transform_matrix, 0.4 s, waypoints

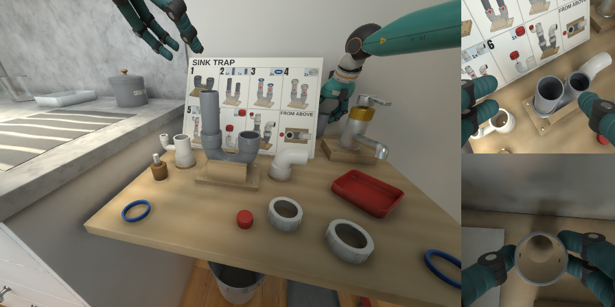R 635 -510 82, 39 -16 -91, -38 -92 0, 31, tips 0 -24 145, 12 24 146, -12 25 146. L 540 -47 280, 30 -63 -72, -89 -45 1, 68, tips 0 43 145, 12 -42 147, -12 -42 147. Base. Head -18 30. Camera 195 -28 257, 83 -27 -49, -31 -95 0
right matrix: 0.838 -0.381 0.389 0.635 -0.345 -0.924 -0.163 -0.510 0.422 0.002 -0.907 0.082; gripper: 0.031; thumb: 0.000 -0.024 0.145; index: 0.012 0.024 0.146; middle: -0.012 0.025 0.146
left matrix: 0.329 -0.895 0.301 0.540 -0.638 -0.446 -0.628 -0.047 0.696 0.014 -0.718 0.280; gripper: 0.068; thumb: 0.000 0.043 0.145; index: 0.012 -0.042 0.147; middle: -0.012 -0.042 0.147
base: 0.000 0.000 0.000
head: -0.310 0.518

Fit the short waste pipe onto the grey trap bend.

right matrix: 0.875 -0.290 0.387 0.614 -0.263 -0.957 -0.121 -0.517 0.406 0.004 -0.914 0.159; gripper: 0.017; thumb: 0.000 -0.001 0.136; index: 0.012 0.007 0.141; middle: -0.012 0.006 0.140
left matrix: 0.329 -0.895 0.302 0.540 -0.638 -0.446 -0.628 -0.047 0.696 0.014 -0.718 0.280; middle: -0.012 -0.043 0.147
